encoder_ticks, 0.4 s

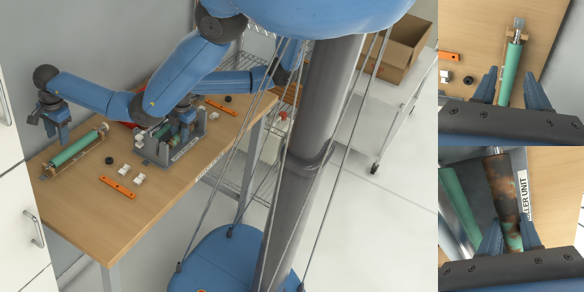R joints -40 -4 92 0 -88 -50, 329 -5 866, 0 0 -100, -100 0 0, 31. L joints 11 23 70 0 -94 -100, 570 307 944, 0 0 -100, 100 1 0, 45. Torso joints 838. Base. Camera -388 1014 1992, 35 -64 -68, -83 -55 9
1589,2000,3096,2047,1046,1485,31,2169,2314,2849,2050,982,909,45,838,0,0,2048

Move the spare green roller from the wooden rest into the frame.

1588,1995,3127,2049,1022,1486,0,2162,2311,2853,2050,982,916,45,838,0,0,2048
